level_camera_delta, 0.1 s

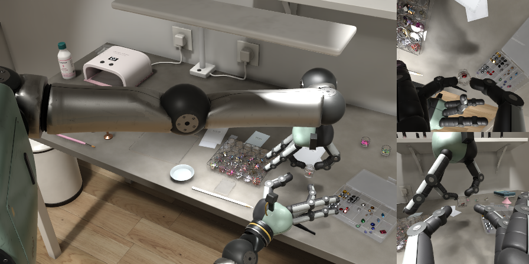R 204 771 799, 64 -18 75, 76 1 -65, 40, tips 0 -30 145, 23 99 133, 0 28 146, -23 99 133. L 236 760 843, 2 100 0, 98 -2 -20, 19, tips 0 21 129, 23 -100 132, 0 -16 131, -23 -100 132. Camera 860, -3 60 80, 100 4 0

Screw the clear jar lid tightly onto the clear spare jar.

R508500509500500500501t500499500i500503497m500500500r500503497 L495496496499487502498t500499499i500498498m500501500r500499498
